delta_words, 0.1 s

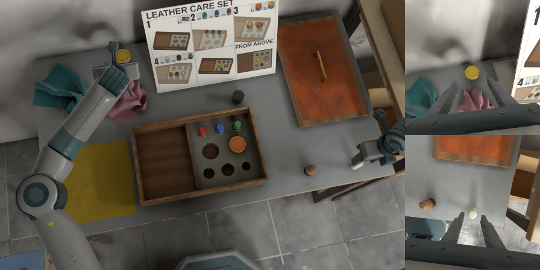R 510 1182 287, 0 100 0, 99 0 16, 46. L -255 1158 601, -10 78 61, 99 0 17, 80. Base. Camera 1264, 1 95 30, 100 -1 0

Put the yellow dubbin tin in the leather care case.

R up 1 L left 2 down 21 away 26 tipaway 1
